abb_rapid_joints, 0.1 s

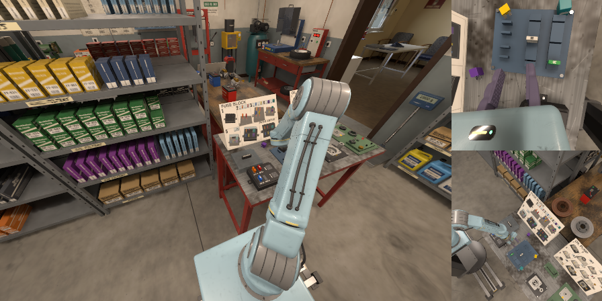R joints 46 34 10 116 -115 36 -57, 452 -405 1016, 18 -67 -72, -96 -27 2, 37. Torso joints 590. Base. Camera 16 154 1581, 67 -27 -69, -38 -93 0
MoveAbsJ [45.5,34.3,10.4,116.3,-114.7,36.3,-57.2], vmax, fine, tool0;
g_MoveTo 37.0;
Set_torso [589.5];
Set_base [0.0,0.0,0.0];

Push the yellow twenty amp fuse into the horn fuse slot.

MoveAbsJ [49.7,38.2,10.5,106.4,-101.5,26.9,-74.5], vmax, fine, tool0;
Set_base [0.0,0.1,0.0];
